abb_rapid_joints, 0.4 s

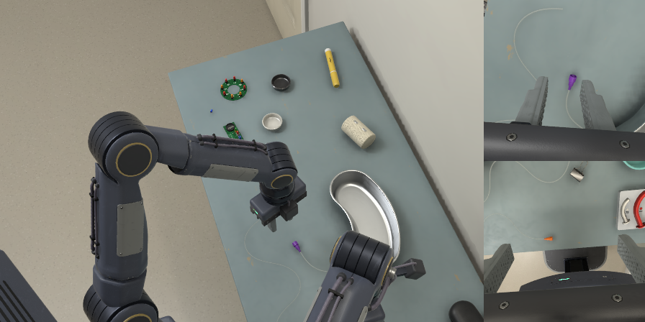R joints -35 36 10 68 -20 91 46, 444 38 306, 0 0 -100, 0 -100 0, 110. L joints 19 19 4 107 -26 52 -70, 411 343 101, -1 -1 -100, 94 34 -1, 34. Torso joints 480. Camera 253 -300 1419, 8 52 -85, 95 -29 -9
T_ROB_R: MoveAbsJ [-34.8,36.5,9.8,67.6,-20.3,90.7,45.7], vmax, fine, tool0;
T_ROB_R: g_MoveTo 110.0;
T_ROB_L: MoveAbsJ [19.1,19.2,3.8,106.5,-26.1,52.1,-69.8], vmax, fine, tool0;
T_ROB_L: g_MoveTo 33.9;
Set_torso [480.4];

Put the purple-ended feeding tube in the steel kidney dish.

T_ROB_R: MoveAbsJ [-34.9,36.4,9.8,67.6,-20.2,90.7,45.7], vmax, fine, tool0;
T_ROB_L: MoveAbsJ [18.0,26.6,4.5,105.6,-29.9,46.7,-72.7], vmax, fine, tool0;
